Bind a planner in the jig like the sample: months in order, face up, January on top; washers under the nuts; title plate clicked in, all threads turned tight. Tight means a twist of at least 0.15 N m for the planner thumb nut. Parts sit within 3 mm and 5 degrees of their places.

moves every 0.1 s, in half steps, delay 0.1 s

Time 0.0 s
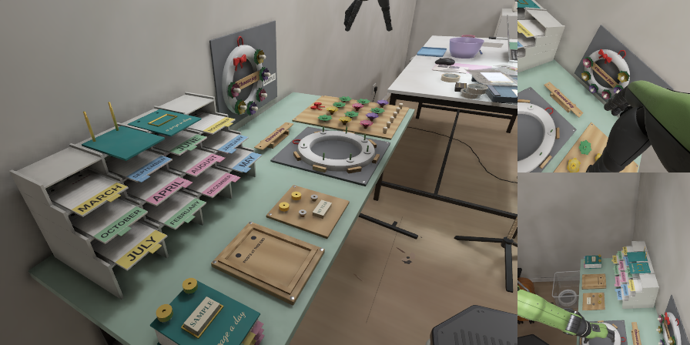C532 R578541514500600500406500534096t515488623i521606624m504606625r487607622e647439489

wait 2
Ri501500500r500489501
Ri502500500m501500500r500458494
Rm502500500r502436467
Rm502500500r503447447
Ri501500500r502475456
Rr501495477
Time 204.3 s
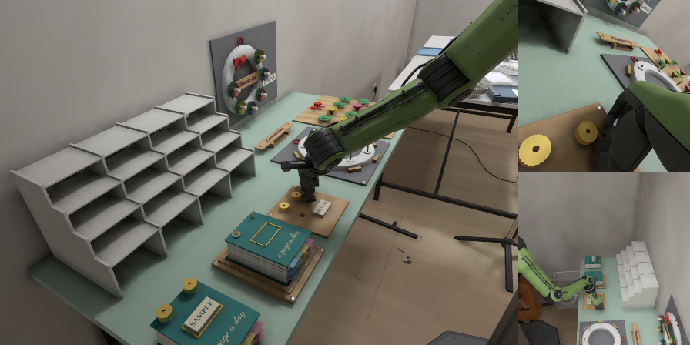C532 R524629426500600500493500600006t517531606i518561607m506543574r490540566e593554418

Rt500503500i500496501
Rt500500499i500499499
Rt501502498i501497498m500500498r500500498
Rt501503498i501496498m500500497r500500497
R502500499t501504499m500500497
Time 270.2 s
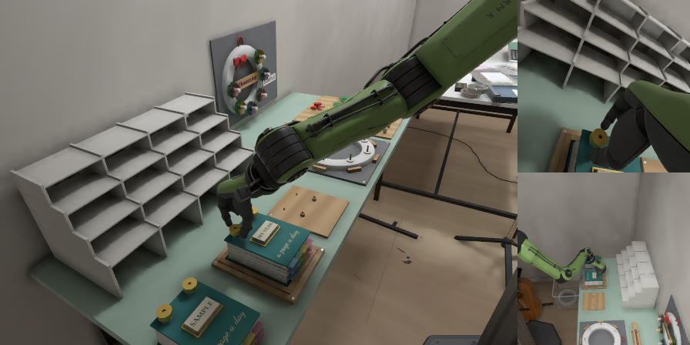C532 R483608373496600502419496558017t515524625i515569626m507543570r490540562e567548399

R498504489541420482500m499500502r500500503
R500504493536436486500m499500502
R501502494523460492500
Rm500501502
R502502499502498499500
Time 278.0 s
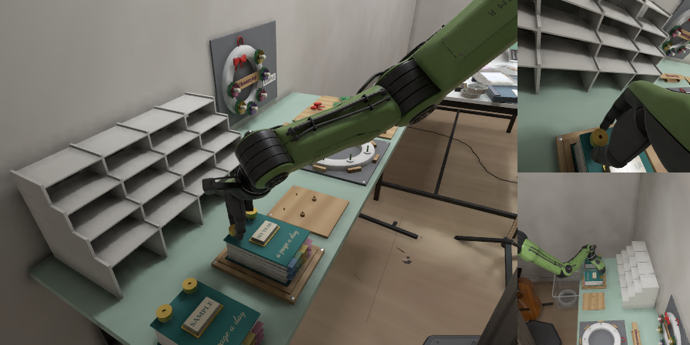C532 R483608373492599493451502587016t513525625i515568625m506545563r490542556e564549392

R497502495527398494500t501499500i500501500m500499506r500499505
R496502491535402488500r500500507
R498502489542408484500t501500500m500501505r500499506
R499502491541424482500m500501504r500499505
R500504493534444487500
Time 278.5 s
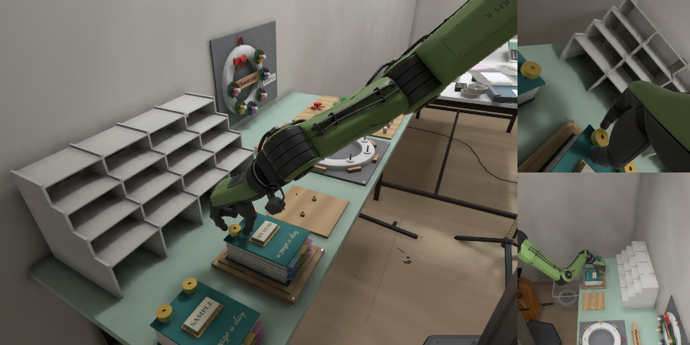C532 R483608372499597526401496511017t514524625i515569625m506544571r490540565e568549400

R501504494519468492500m500500502r500500502
Rt501500500m500500502
hold
Rm500500502
Rt500505500i499496500m500499502
Rt500506500
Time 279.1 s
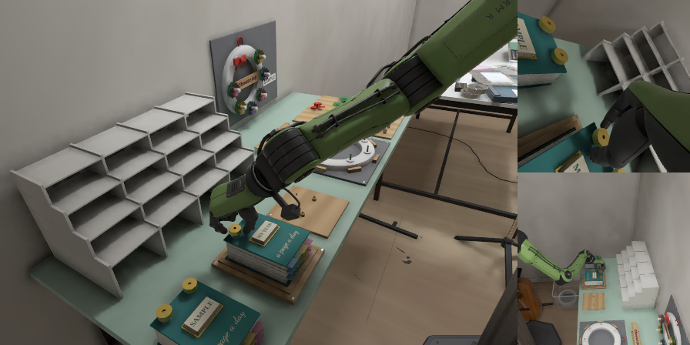C532 R483608372499595531400498502016t515525625i515568625m506544574r490540566e568549399

Rt500506500i500495500
Rt500503500i501495500
Rt500502499i500498499
Rt501507498i501494498m500500499r500500499
Rt501512497i501490497m500500497r500500497
Rt501514496i502487497
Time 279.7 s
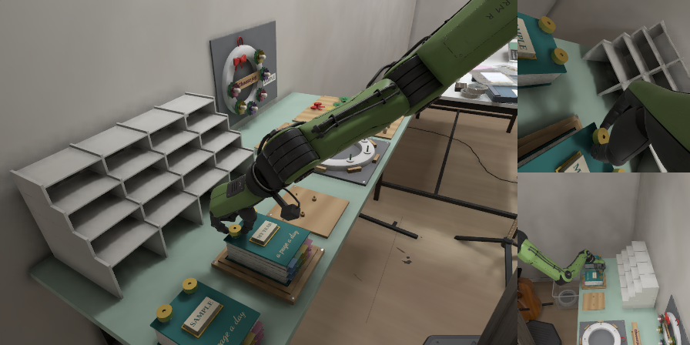C532 R483608372499595531400498502009t515529625i515564625m506543573r490540564e568549399

R500498500498504501500t501514496m500500497r500500497
R499498503489520505500m500500497r500500497
R499496506477540508500i502488496m500500497
R500496507464562514500m500500497r500500497
R501496509459578518500
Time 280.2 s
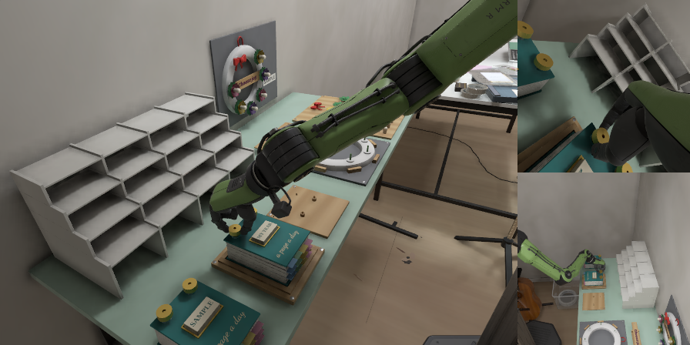C532 R483608373498599511408494538009t514529624i516564625m507543568r490540560e568549400

R503498508462586516500m500500497r500501497
R503498505469590511500
R502498503476594504500
R503498501484596498500t503514496m500500497r500501498
R503496501489598498500
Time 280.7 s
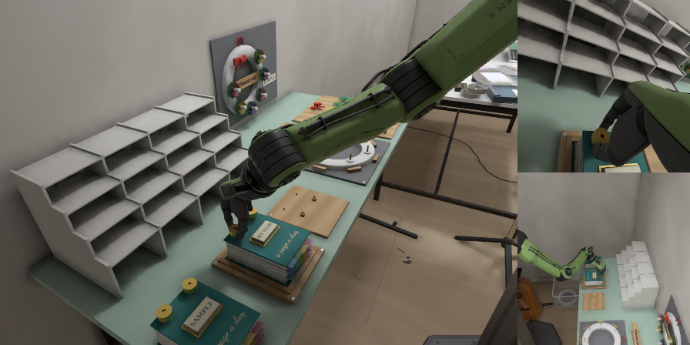C532 R483608373491599491472506596009t515530624i516564625m507544565r490542557e562549388

R504498499493594497500
R502498499497580499500i501489497m500501499r500501499
R502498499500562500500
R500498500500536500500
R500498500
